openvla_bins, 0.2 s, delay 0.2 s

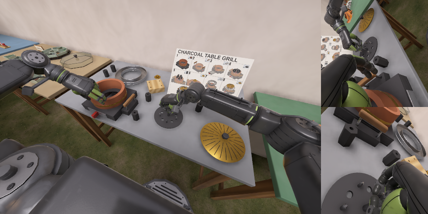R 34 24 604, -5 64 76, -78 -51 37, 0, tips 18 38 105, 19 53 107, 7 45 62, -10 42 57, -22 41 52. L -316 -36 520, 12 46 88, -96 -17 22, 70, tips 15 -4 125, 24 -89 126, 6 -89 125, -10 -40 66, -22 -39 59. Base. Head 23 48. Camera 515, 0 -67 -74

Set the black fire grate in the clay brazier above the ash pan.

128 128 128 128 128 128 0 128 130 127 128 127 128 128 129 124 128 129 126 128 129 126 129 128 128 128 128 128 186 128 128 128 128 128 128 128 128 128 128 128 128 128 128 128 128 128 128 128 128
